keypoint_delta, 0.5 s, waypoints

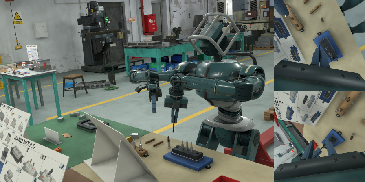R 52 457 1504, -3 73 -68, 2 68 73, 37. L 143 501 1428, -13 99 6, 99 14 -6, 5. Base. Camera 703, -2 23 97, 100 9 0

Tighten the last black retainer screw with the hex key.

R504517475453507512534488482 L490491491444488527472490491
